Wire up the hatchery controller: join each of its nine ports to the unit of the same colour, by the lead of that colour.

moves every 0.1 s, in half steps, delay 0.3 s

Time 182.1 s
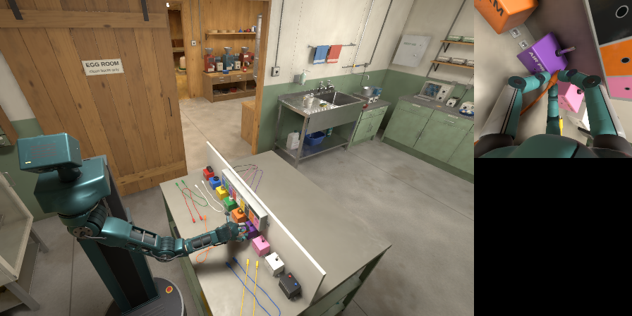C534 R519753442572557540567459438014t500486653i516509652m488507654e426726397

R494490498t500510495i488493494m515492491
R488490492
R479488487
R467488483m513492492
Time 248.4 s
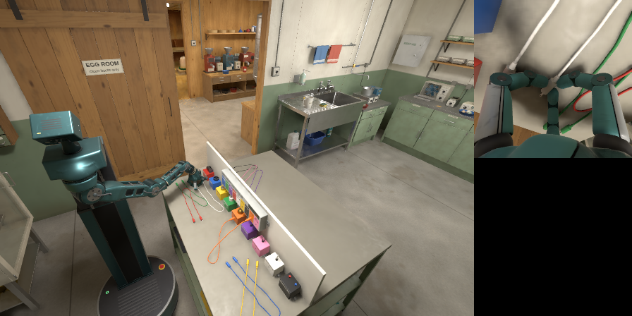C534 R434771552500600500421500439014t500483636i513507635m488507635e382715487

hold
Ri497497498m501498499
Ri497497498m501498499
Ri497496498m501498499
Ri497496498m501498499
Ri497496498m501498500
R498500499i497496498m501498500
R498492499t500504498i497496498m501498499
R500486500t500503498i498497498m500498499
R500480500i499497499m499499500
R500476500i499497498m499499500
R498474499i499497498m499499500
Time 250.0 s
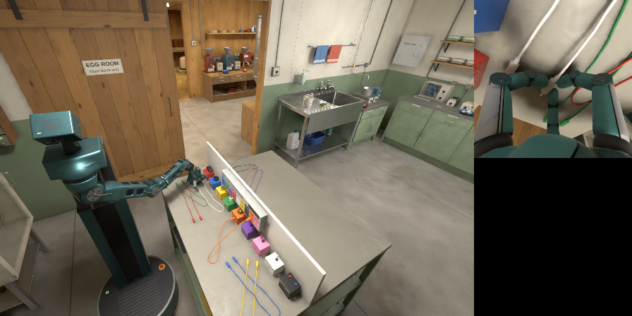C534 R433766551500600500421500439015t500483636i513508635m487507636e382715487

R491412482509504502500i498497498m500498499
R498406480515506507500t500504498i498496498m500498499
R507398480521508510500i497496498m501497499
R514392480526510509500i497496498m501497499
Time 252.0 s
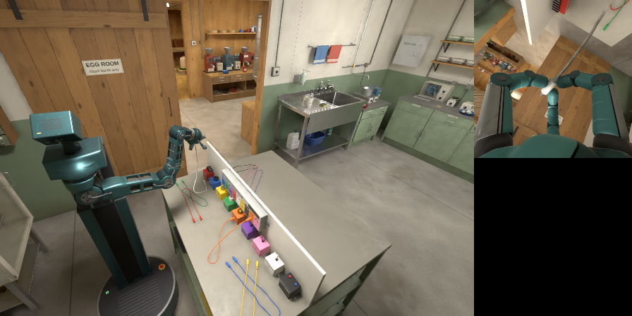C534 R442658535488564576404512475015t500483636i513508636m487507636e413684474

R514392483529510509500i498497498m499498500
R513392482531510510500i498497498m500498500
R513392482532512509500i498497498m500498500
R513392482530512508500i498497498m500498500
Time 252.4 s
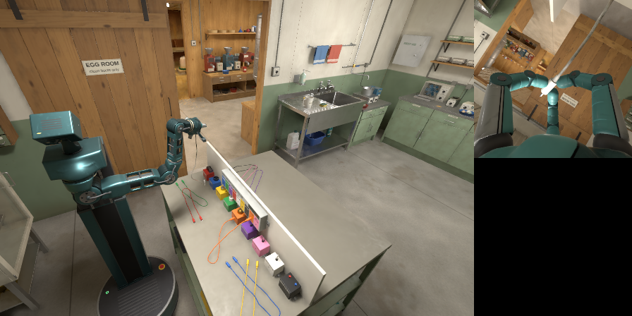C534 R445634532491546588402510485015t500483636i513508636m487507636e417672469

R514392483529512509500i498497498m499498499
R513396485529510509500i498497498m499498499
R509410487525510508500i498497498m499498500
R508432488519508506500i498497498m500498500
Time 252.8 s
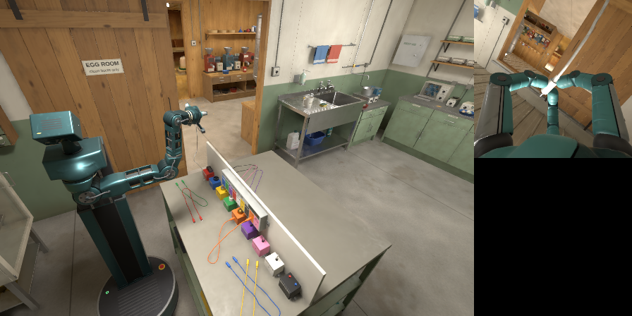C534 R448611529496525597400506495015t500483636i513507636m487507636e419660465

R505456494513504503500i498497498m500498500
Ri498497498m500498500
R500496500i498497498m500498500
Ri498497498m500498499
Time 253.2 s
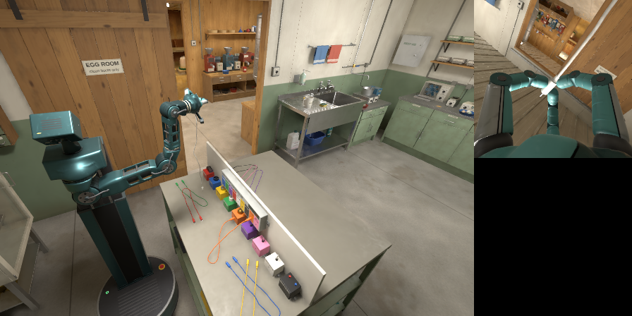C534 R450593526501509600400500501015t500483636i513507636m487507636e419652463

Ri498497498m500498499
Ri498497498m499498499
Ri498497498m499498500
Ri498497498m499498500
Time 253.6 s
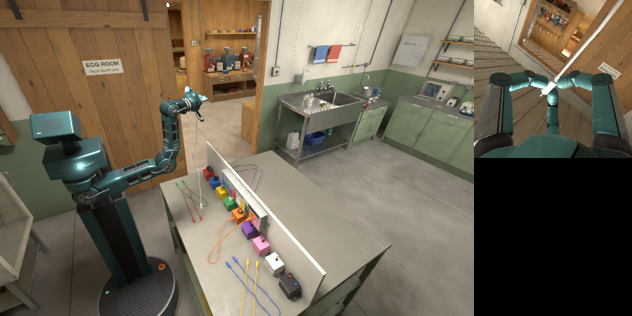C534 R450592526501507600400500501014t500483636i513507636m487507636e419652463

Ri498497498m500498500
Ri498497499m500498500
Ri498497499m500498500
Ri498497498m500498500
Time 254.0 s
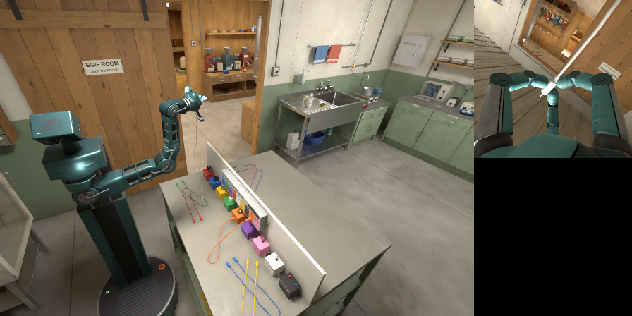C534 R450592526501507600400500501015t500483636i513507636m487507636e419652463

Rt500503499i498497498m499498500
Ri498497498m499498500
Ri498497498m499498500
Ri498497498m500498499
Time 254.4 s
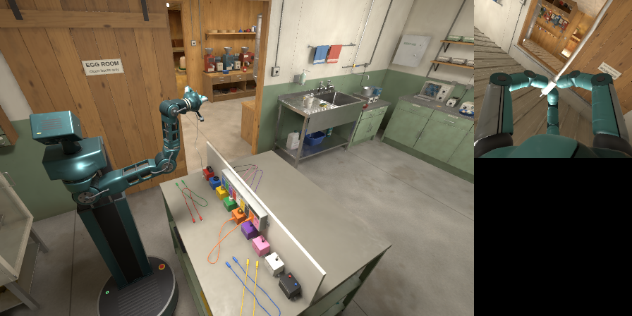C534 R450592526501508600400500501015t500483636i513508636m487507636e419652463

Rt500503498i498497498m500498499
Ri498497498m500498500
Ri498497498m499498500
Ri498497498m499498500
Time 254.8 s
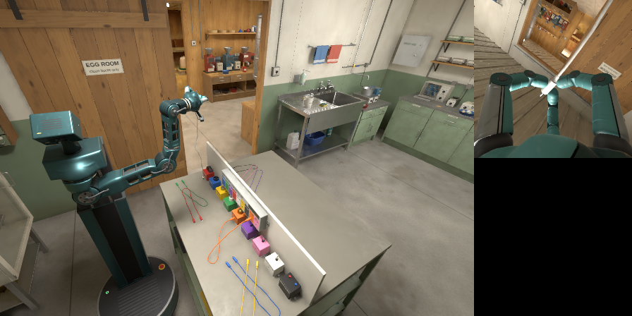C534 R450592526501508600400500501015t500483636i513507636m487507636e419652463

Ri498497498m499498499
Ri498497498m500498499
Ri498497498m500498500
Ri498497498m499498500
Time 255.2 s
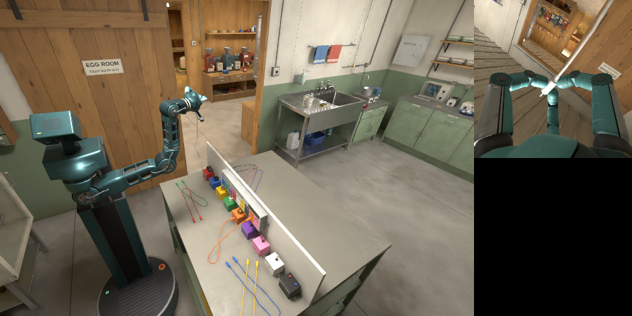C534 R450592526501508600400500501015t500483636i513507636m487507636e419652463

Ri498497498m499498500
Ri498497498m499498500
Ri498497498m500498500
Ri498497498m500498500
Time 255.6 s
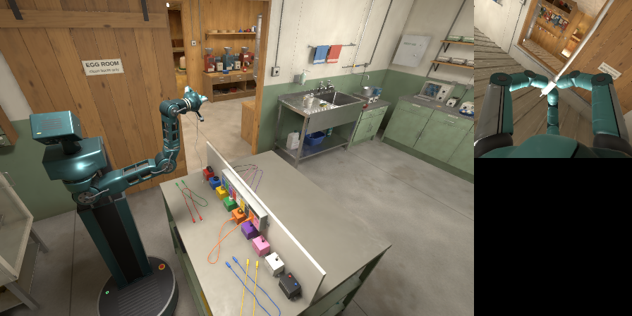C534 R450592526501508600400500501015t500483636i513507636m487507636e419652463

Ri498497498m500498500
Ri498497498m499498499
Ri498497498m499498499
Ri498497498m499498500
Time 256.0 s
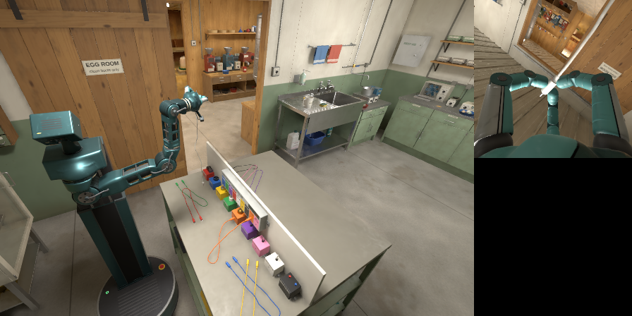C534 R450592526501508600400500501015t500483636i513507636m487507636e419652463

Ri498497498m499498500
Ri498497498m500498500
Ri498497498m500498500
Ri498497498m500498500
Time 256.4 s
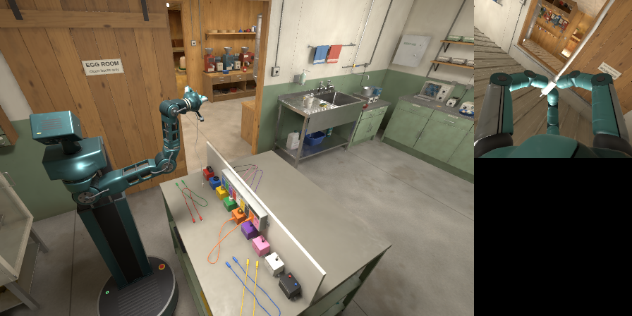C534 R450592526501508600400500501015t500483636i513507636m487507635e419652463

Ri498497498m499498500
Ri498497498m499498500
Ri498497498m499498500
Ri498497498m500498499
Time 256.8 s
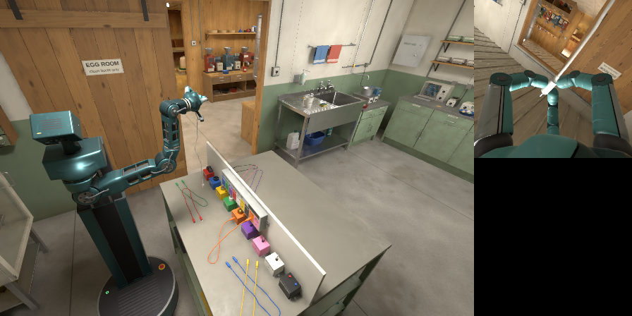C534 R450592526501508600400500501015t500483636i513507636m487507636e419652463

Ri498497498m500498499
Ri498497498m499498500
Ri498497498m499498500
Ri498497498m499498500
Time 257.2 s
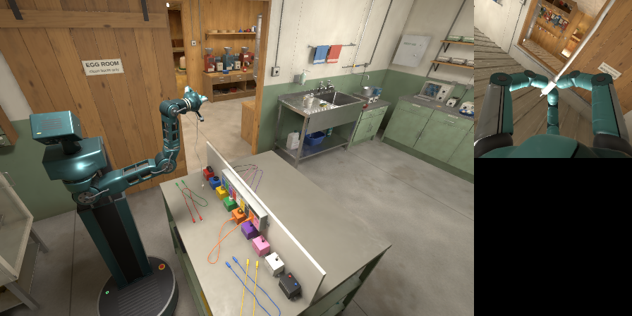C534 R450592526501508600400500501015t500483636i513507636m487507636e419652463

Ri498497498m499498500
Ri498497498m499498500
Ri498497498m499498500
Ri498497498m500498500
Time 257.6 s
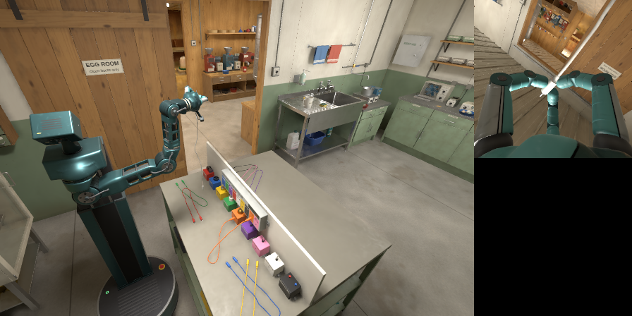C534 R450592526501508600400500501015t500483636i513507636m487507636e419652463

Ri498497498m500498500
Ri498497498m500498500
Ri498497498m499498499
Ri498497498m499498499
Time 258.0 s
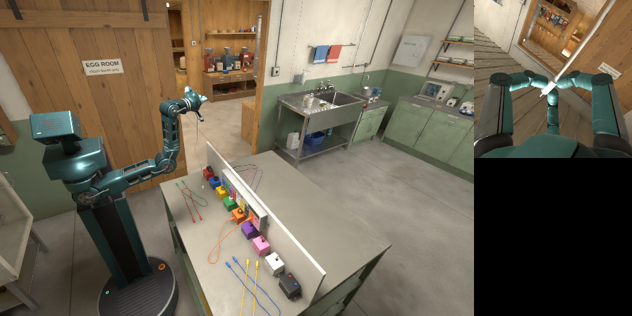C534 R450592526501508600400500501015t500483636i513507636m487507636e419652463

Ri498497498m499498499
Ri498497498m499498500
Ri498497498m500498500
Ri498497498m500498500
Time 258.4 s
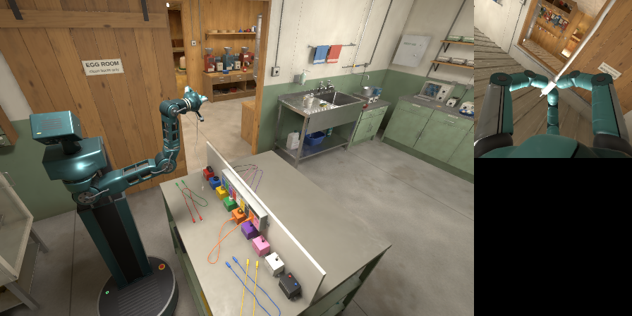C534 R450592526501508600400500501015t500483636i513507636m487507635e419652463

Ri498497498m500498500
Ri498497498m499498500
Ri498497498m499498500
Ri498497498m499498500
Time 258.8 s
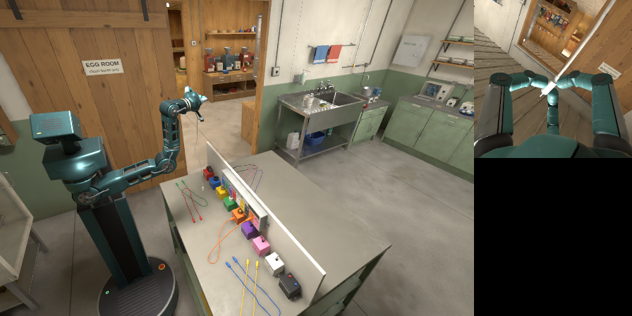C534 R450592526501508600400500501015t500483636i513507636m487507636e419652463

Ri498497498m499498500
Ri498497498m500498500
Ri498497498m500498500
Ri498497498m500498500
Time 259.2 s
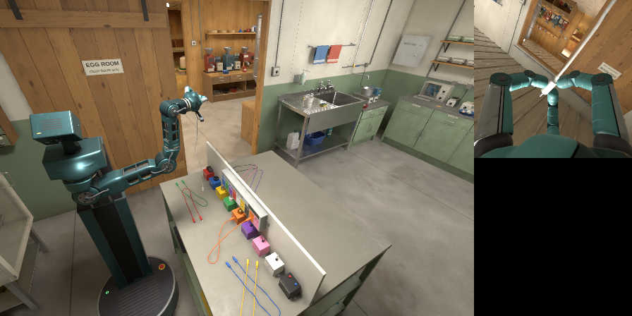C534 R450592526501508600400500501015t500483636i513507636m487507636e419652463

Ri498497499m499498500
Ri498497499m499498500
Ri498497498m499498499
Ri498497498m499498500
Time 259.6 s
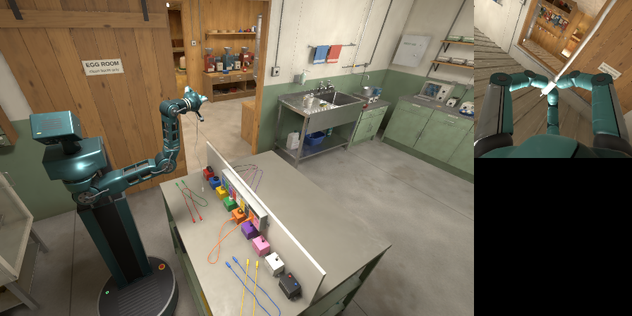C534 R450592526501508600400500501015t500483636i513507636m487507636e419652463

Ri498497498m500498500
Ri498497498m500498500
Ri498497498m500498500
Ri498497498m499498499
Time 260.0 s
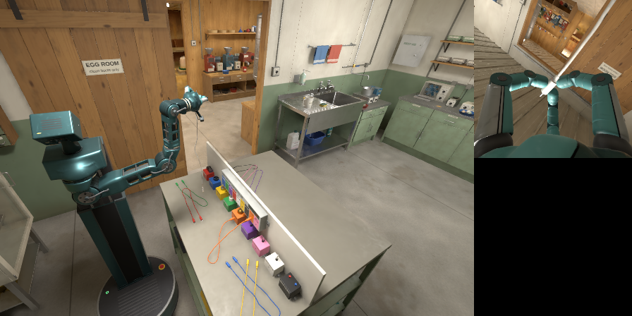C534 R450592526501508600400500501015t500483636i513507636m487507636e419652463

Ri498497498m499498499
Ri498497498m499498499
Ri498497498m499498500
R501500496500502500500i498497498m500498500
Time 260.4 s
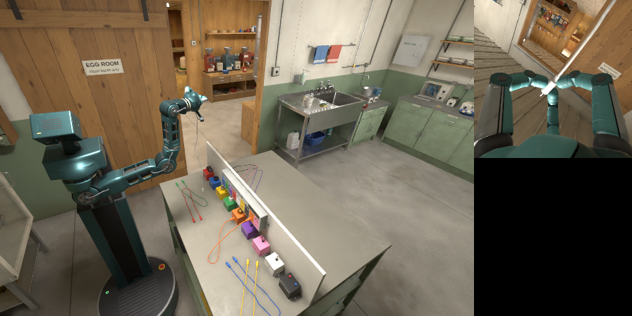C534 R450592526501508600400500501015t500483636i513507636m487507636e419652463

R506500474503504500500i498497498m500498500
R514502446504508498500i498497498m500498500
R522500416504512498500i498497498m499498500
R526500399504514498500i498497498m499498500
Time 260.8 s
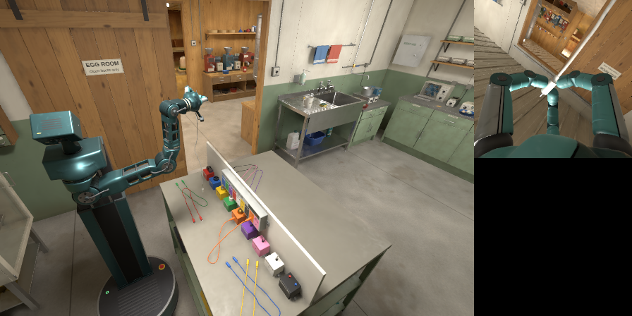C534 R450592526502508600400500502015t500483636i513507636m487507636e419652463

R528502390505516497500i498497498m499498500
R528502390505516497500i498497498m500498500
R527500391505514497500i498497498m500498500
R528500393507514498500i498497498m500498500
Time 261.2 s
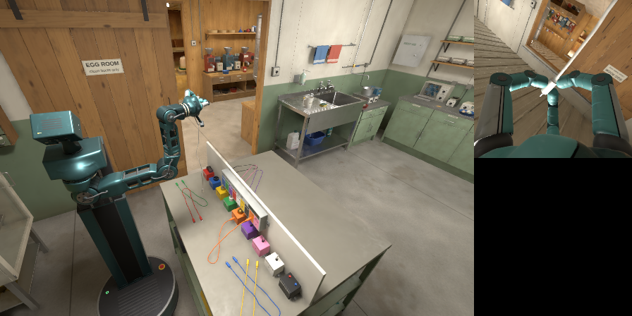C534 R456592507512504599401501511015t500483636i513507636m487507636e425656448

R530502391507516498500i498497498m499498500
R528502390505516497500i498497498m499498499
R530502391505516497500i498497498m499498499
R528500393505516497500i498497498m500498500
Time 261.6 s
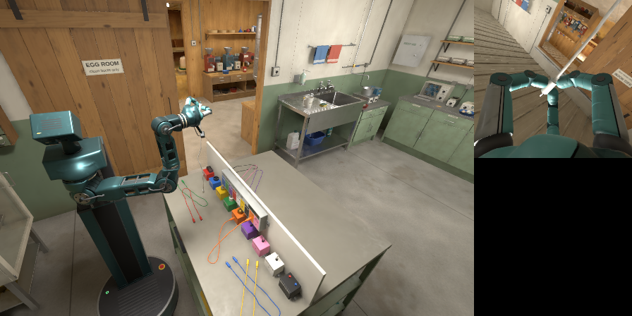C534 R462592484523499597403502523015t500483636i513507636m487507636e427660430

R528500393505516497500i498497498m500498500
R528502393505516497500i498497498m500498500
R528502393506516500500i498497499m499498500
R530502391507516498500i499497499m499498500
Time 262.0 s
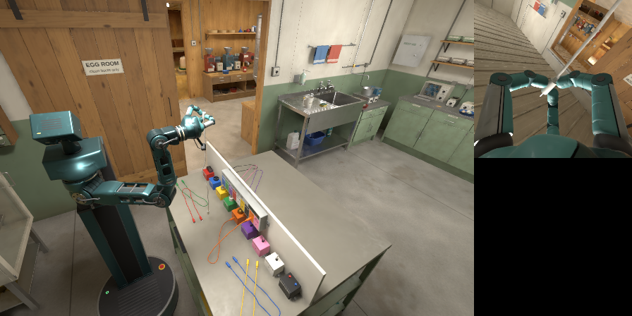C534 R469592461534494594406503535015t500483636i513507636m487507636e426662412

R530502391507516498500i498497499m499498500
R528502393505516497500i498497498m500498500
R528500393505518497500i498497498m500498500
R528500393505518497500i498497498m500498500
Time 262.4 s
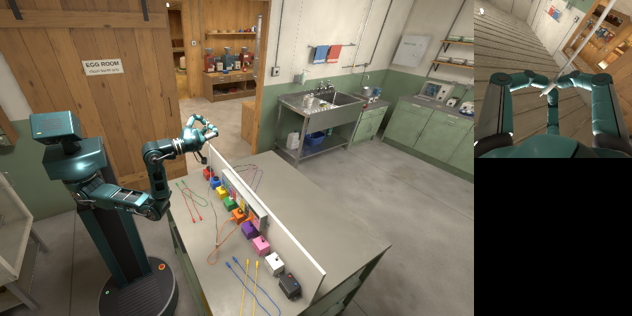C534 R476593438545490589411503545015t500483636i513508636m487507636e422664397

R528502393507516498500i498497498m499498499
R528502393507516498500i498497498m499498499
R530502391507516498500i498497498m499498499
R530500394505518497500i498497498m500498500
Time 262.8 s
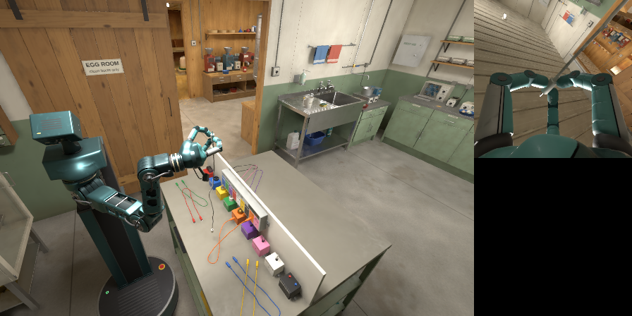C534 R483593415555486582417503556015t500483636i513508636m487507636e416664386

R530502394505518497500i498497498m500498500
R529502398505516497500t500504498i498497498m500498500
R524506413505514497500t500503498i498497498m499498500
R517512433504512498500t500504498i498497498m500498499
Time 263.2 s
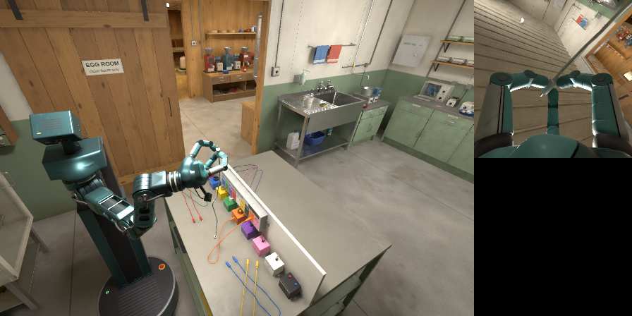C534 R490593392564481575424501565015t500483636i513507636m487507636e411661379

R511520465503508500500t500503498i498497498m500498499
R505524491503506500500i498497499m500498500
R502524504i498497498m499498500
R499520507i498497498m499498500
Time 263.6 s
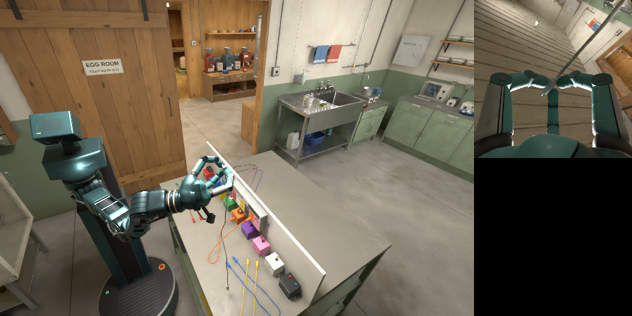C534 R494595375570478568430500572015t500483636i513507636m487507636e408659375

R499514504i498497498m500498499
R499510502i498497498m500498499
R497504500i499497499m500498500
Ri499497498m499498500
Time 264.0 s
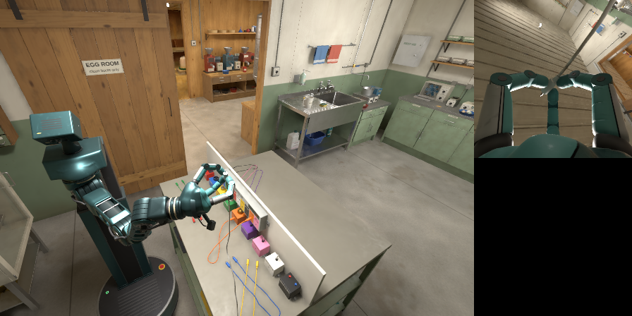C534 R495600375571477566432500573015t500483636i513507636m487507636e409665375

R500500500i498497498m499498500
Ri498497498m500498499
Ri498497499m500498500
Ri498497499m500498500
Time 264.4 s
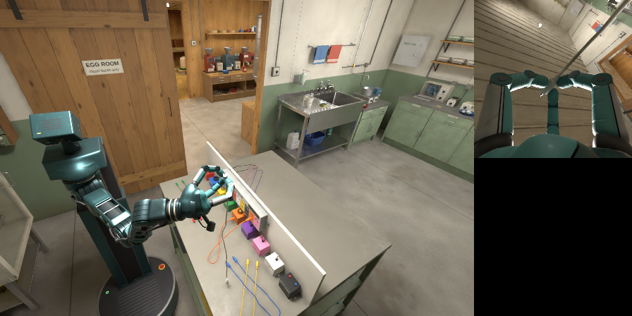C534 R495601375571477566432500573015t500483636i513508636m487507636e409665375

Ri498497499m499498500
R498502499i498497498m500498499
R498506499i498497498m500498499
R498508499i498497498m500498499
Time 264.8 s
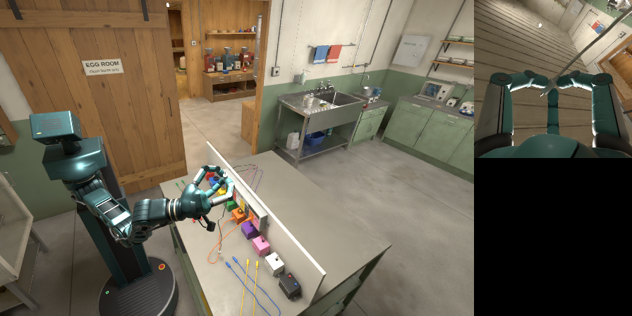C534 R495601375571477566432500573015t500483636i513508636m487507636e409665375

R498508499i498497498m499498500
R498508499i498497498m499498500
R497508500i498497498m499498500
R497508500i498497498m500498500
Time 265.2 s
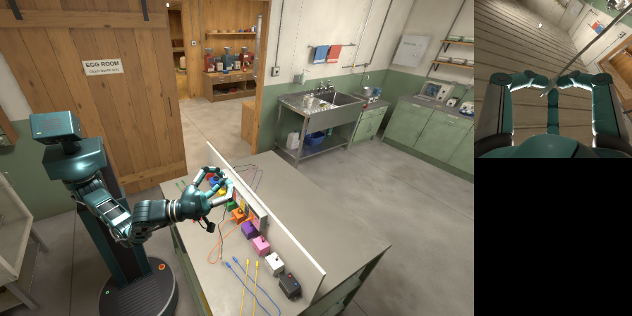C534 R495602375571477566432500573015t500483636i513508636m487507636e409667375

R498508499i498497499m500498500
R498508499i498497498m500498499
R496508502i498497498m500498499
R491514511496496502500i498497498m499498499
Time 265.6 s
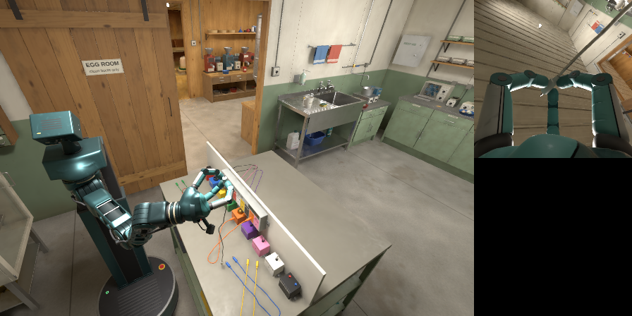C534 R494604375571477566432500573015t500483636i513507636m487507636e409669375

R486522520493494505500i498497498m499498500
R479534534492490506500i498497498m499498500
R470546551489488509500i498497498m500498500
R467552561487486512500i498497499m500498500
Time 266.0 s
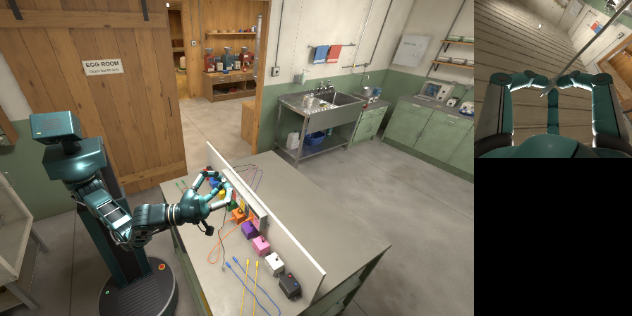C534 R493607376570479568431500572015t500483636i513507636m487507635e408672375

R464552564487484512500t500504498i498497498m501497499
R463552565485482511500i497496498m501497499
R462554563485482511500t500504497i497496497m501497498
R462556563485482511500i497496497m501497499
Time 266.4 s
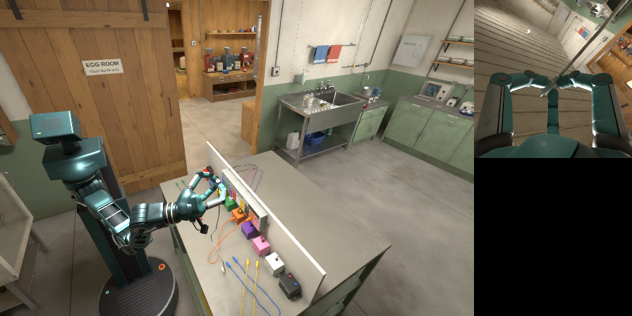C534 R487615385567488574426501567015t500483636i513507636m487507636e408678376

R462556563488482511500i497496497m500497499
R461558558491482508500t500504498i497496497m500497499
R457560553493482505500i497496498m500497499
R457564550496480502500i497496498m500497499
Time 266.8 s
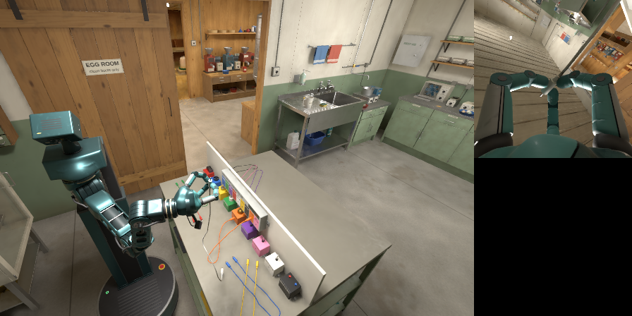C534 R478629400556502583417501556014t500483635i513507635m488507635e409689380

R456564549499480502500i498496498m500497500
R457564547500480500500i497496498m500497500
R456564549500480500500i498496498m500497500
R457564550496480502500i497496498m500497499
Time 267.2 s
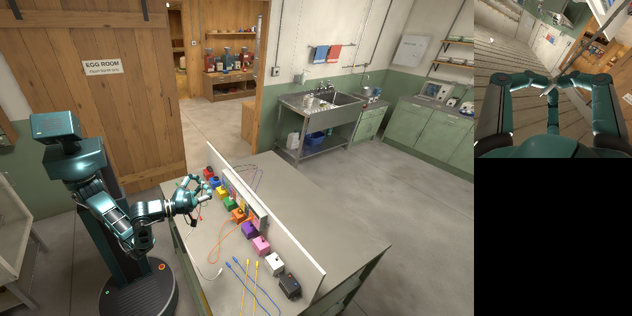C534 R469642412545507589411500545014t500483636i513507636m488507635e406701383

R457564550490480502500i498496498m500497499
R460562553485480503500i497496498m500497499
R460562556482480503500i498497498m499497499
R460560556480480504500t500503498i498497498m499498499
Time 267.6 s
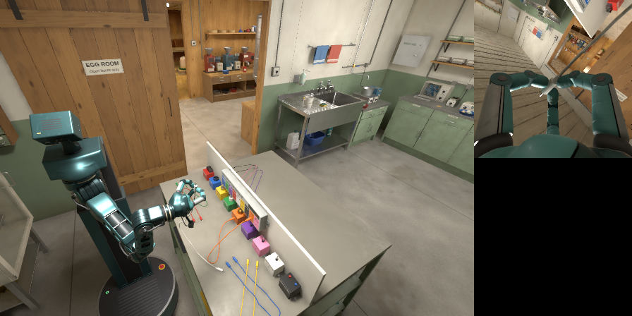C534 R459656422532509594405500532014t500483636i513507636m488507636e402713389

R462560557479482506500i498497498m499498499
R465560557478482505500t500504498i498497498m500497500
R466560555478484505500t500503498i498497498m499498500
R478540539485488503500i498497498m499498500
